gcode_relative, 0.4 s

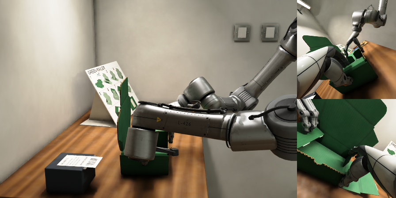R 644 -31 59, 19 -1 -98, 98 -3 19, 104, tips 11 8 137, 25 128 125, 6 130 126, -11 129 121. L 670 171 75, 10 -56 -82, -14 81 -57, 41, tips 14 -21 135, 25 -78 135, 7 -78 136, -11 -78 131. Base. Camera 538 1118 463, 12 -97 -22, -99 -12 -1

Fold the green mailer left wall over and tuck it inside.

T1 G91 G1 X-0.4 Y-0.2 Z0.3 A0.0 B0.0 C0.0 S87.7
T1 M100 (thumb) 0.2 2.6 0.1
T2 G91 G1 X1.4 Y-6.9 Z-18.1 A23.0 B4.0 C0.7 S36.0
T2 M100 (thumb) 0.5 -1.0 -0.4
